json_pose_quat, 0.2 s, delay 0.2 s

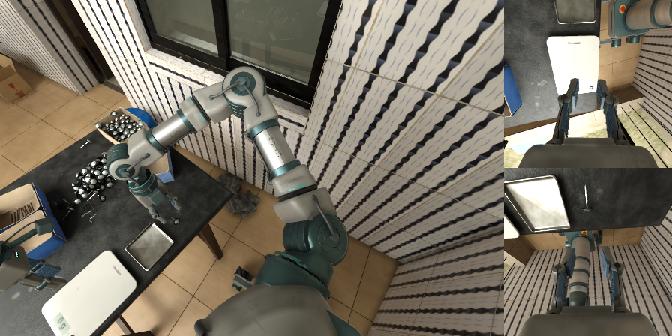R 428 -143 142, -27 4 -96, -16 -99 0, 42. L 500 122 217, -21 -4 -98, -96 18 20, 30. Base. Camera 86 -59 790, 28 -45 -85, -85 -53 0
{"right": {"position": [0.428, -0.143, 0.142], "rotation": [0.009, -0.987, 0.078, 0.139], "gripper": 0.042}, "left": {"position": [0.500, 0.122, 0.217], "rotation": [0.094, 0.637, -0.763, -0.054], "gripper": 0.030}, "base": [0.000, 0.000, 0.000]}

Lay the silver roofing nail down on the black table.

{"done": true}
